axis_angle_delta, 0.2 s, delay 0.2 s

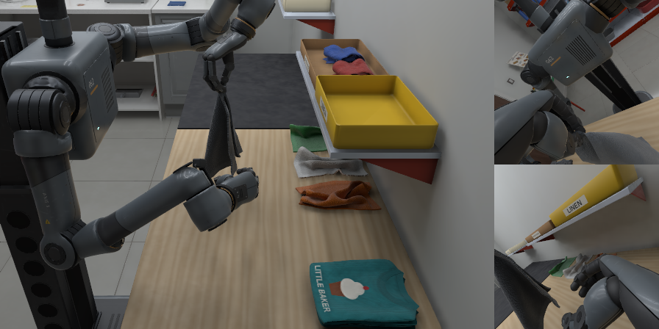R 453 -152 202, -30 87 -39, 95 32 1, 36, tips 17 20 124, 26 72 125, 6 73 125, -15 73 121. L 426 23 368, 5 -13 -99, 94 34 0, 0, tips 15 -44 121, 24 -54 124, 6 -54 124, -13 -49 121. Base. Camera 477 -1061 782, 1 86 -51, 100 -1 0

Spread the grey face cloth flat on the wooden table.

right position: 0.0 0.2 0.1; rotation: 0.31 0.32 0.89 0.7; gripper: 3.6; thumb: 0.0 0.0 0.0; index: 0.0 0.0 0.0; middle: 0.0 0.0 0.0; ring: 0.0 0.0 0.0
left position: -0.2 0.0 0.1; rotation: 0.03 0.04 -1.00 5.4; thumb: 0.7 -3.0 -1.7; index: -0.2 1.9 -1.0; middle: 0.0 1.2 -0.6; ring: 0.0 0.0 0.0
base: 0.0 0.0 0.0
